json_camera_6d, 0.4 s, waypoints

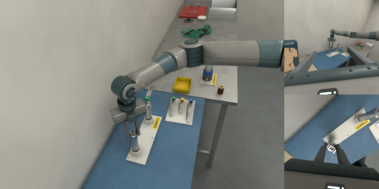R -40 171 855, 9 75 66, 90 -34 27, 37. L 198 352 283, -43 -51 75, 82 -56 8, 128. Base. Camera 835, -9 -75 -66
{"right": {"position": [-0.040, 0.171, 0.855], "rotation": [-0.426, -0.566, 0.706, 0.900, -0.342, 0.269], "gripper": 0.037}, "left": {"position": [0.198, 0.352, 0.283], "rotation": [-0.379, -0.649, -0.659, 0.822, -0.564, 0.083], "gripper": 0.128}, "base": [0.000, 0.000, 0.000]}

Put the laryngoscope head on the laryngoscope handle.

{"right": {"position": [-0.040, 0.172, 0.856], "rotation": [-0.170, -0.637, 0.752, 0.981, -0.179, 0.070], "gripper": 0.031}, "left": {"position": [0.197, 0.351, 0.283], "rotation": [-0.378, -0.650, -0.659, 0.822, -0.563, 0.084], "gripper": 0.128}, "base": [0.000, 0.000, 0.000]}
